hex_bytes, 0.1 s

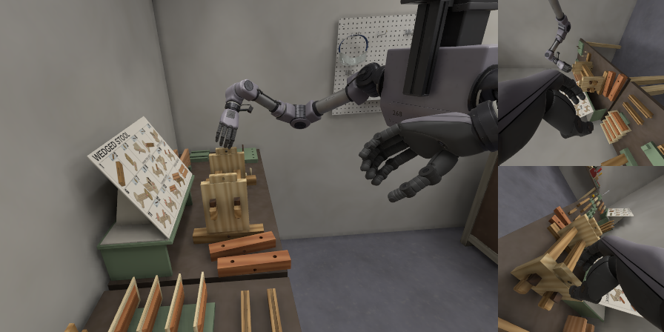R -109 355 1050, -34 94 -5, 9 -2 -100, 40, tips 15 19 124, 23 75 125, 5 75 125, -13 75 122, -34 75 110. L 211 212 378, -71 70 -3, 5 0 -100, 46, tips 15 -16 124, 23 -77 125, 5 -77 125, -14 -78 122, -35 -78 109. Base. Camera 1416, -2 40 91, 100 5 0

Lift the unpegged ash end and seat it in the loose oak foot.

7FF7FE85880C80480594680080080080080080080080080080080080080080080080080080080080080084E800800800800800800800800800800800800800800800800800800
